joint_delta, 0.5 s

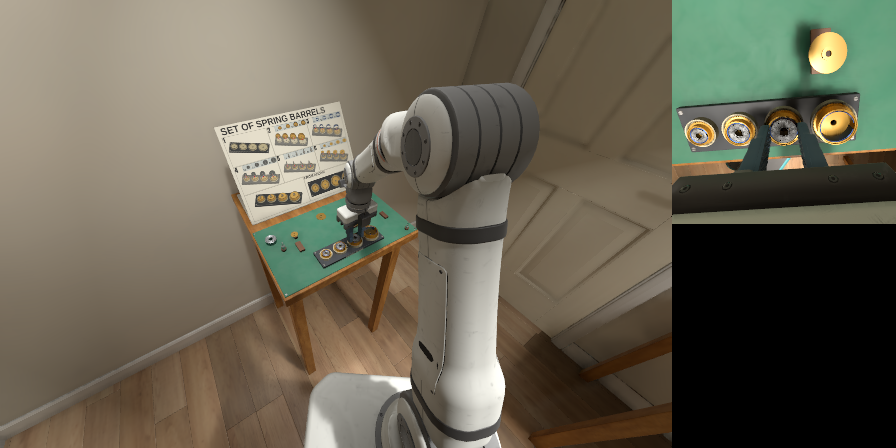R joints -15 22 110 0 47 -20, 529 129 42, 1 0 -100, 58 -81 0, 31. Torso joints 444. Base. Camera 6 155 595, 72 5 -70, 6 -100 0

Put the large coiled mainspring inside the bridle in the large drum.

R488495491500513512516 B500500500
